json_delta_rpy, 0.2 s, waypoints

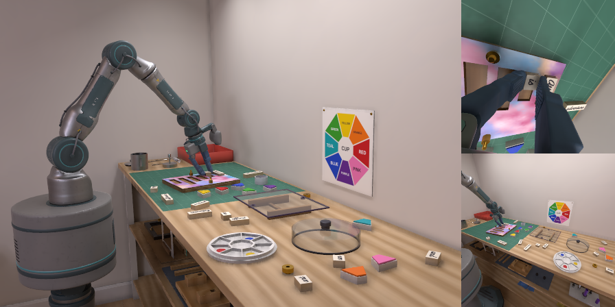R 613 52 40, 35 2 -94, 94 4 35, 24. Base. Camera -162 -1612 414, 46 87 -16, 88 -47 -3

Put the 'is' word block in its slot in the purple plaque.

{"arm": {"position": {"x": -0.2, "y": 0.0, "z": -0.1}, "rotation": {"roll": 0.0, "pitch": -0.4, "yaw": 0.0}, "grip": 0.43}}
